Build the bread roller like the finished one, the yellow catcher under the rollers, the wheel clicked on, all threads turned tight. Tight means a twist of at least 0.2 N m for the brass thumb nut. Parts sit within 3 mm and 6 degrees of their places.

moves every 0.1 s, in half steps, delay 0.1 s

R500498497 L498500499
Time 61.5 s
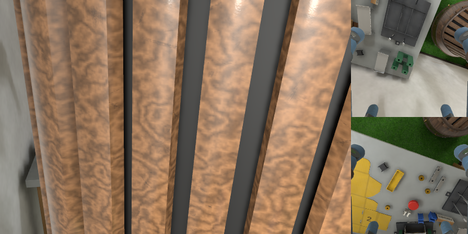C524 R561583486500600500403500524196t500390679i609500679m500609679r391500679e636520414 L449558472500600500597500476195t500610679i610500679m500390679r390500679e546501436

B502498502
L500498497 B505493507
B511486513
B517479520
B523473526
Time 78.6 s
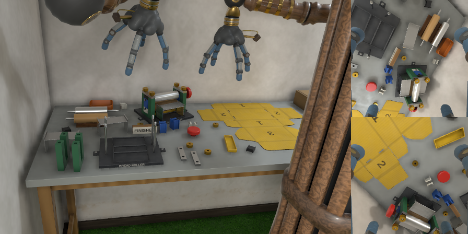C524 R558583559500600500407500464196t500390679i609500679m500609679r391500679e661520544 L470565512478595523403477501195t500610679i610500679m500390679r390500679e453507398

L512518492495490488500e474466515
L512516492495490488500e476466517
L509512492493492489500e478468518
L506510492494490492500e479470519
L508510491494490492500e480470518
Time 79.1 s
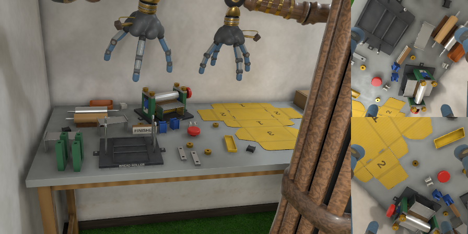C524 R558583559500600500407500464196t500390679i609500679m500609679r391500679e661520544 L472570511486598516401487493195t500610679i610500679m500390679r390500679e447498402

L505510491495490491500e482470516
L505508491495490491500e483472517
L505506491495490493500e485474519
L504504493495490493500e488476518
L504504493495490493500e489478517
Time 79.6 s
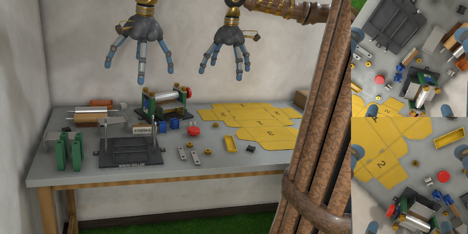C524 R558583559500600500407500464196t500390679i609500679m500609679r391500679e661520544 L473573508492599509402494483195t500610679i610500679m500390679r390500679e443490405

L502502494495490496500e489478517
L504502495495490496500e489478517
L502502494495492496500e490480515
L501502493495492496500e491482514
L502500494498492496500e493484512
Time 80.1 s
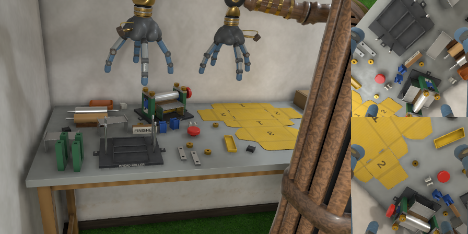C524 R558583559500600500407500464196t500390679i609500679m500609679r391500679e661520544 L473574507496600504403497475195t500610679i610500679m500390679r390500679e440484408

L503500497497492497500e491484514
L503498497497494497500e493486515
L503498497497494497500e494486513
L501500496498494499500e495488512
L501500496498496499500e497490510
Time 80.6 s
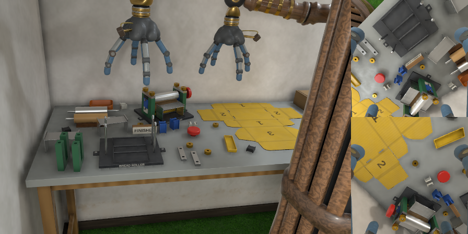C524 R558583559500600500407500464196t500390679i609500679m500609679r391500679e661520544 L473575506499600501405499467195t500610679i610500679m500390679r390500679e438480410

L501498496498496499500e497492510
L501498498498496499500e497494510
L501498498498496499500e498496509
Le499498507
L504498498
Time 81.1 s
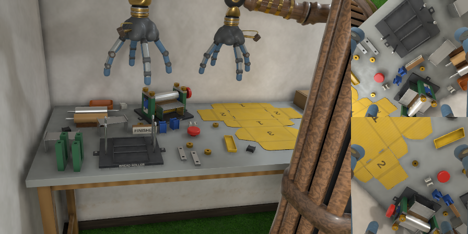C524 R558583559500600500407500464196t500390679i609500679m500609679r391500679e661520544 L473575506500600500407500464195t500610679i610500679m500390679r390500679e437478411

L504498498500500500500
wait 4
L504498498
L505496497
hold
L504498498
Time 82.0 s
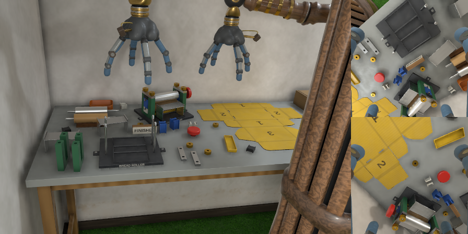C524 R558583559500600500407500464196t500390679i609500679m500609679r391500679e661520544 L473575505500600500407500464195t500610679i610500679m500390679r390500679e437478411

hold
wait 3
Re496504505 Le498502506
L504496498
R503496500e495510506 Le496506505
Re495514509 L501496498e496510505
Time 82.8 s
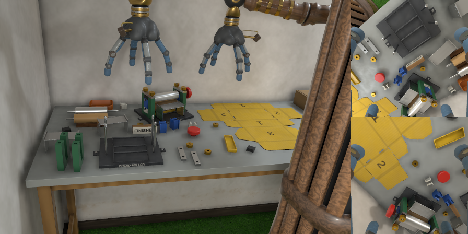C524 R558583560500600500407500464196t500390679i609500679m500609679r391500679e661521545 L473574505500600500407500464195t500610679i610500679m500390679r390500679e437479411

Re495516509 Le496514505
Re495514509 Le496512505
Re494518511 Le496514505
Re494520511 Le496516505
Re493522512 Le496518505
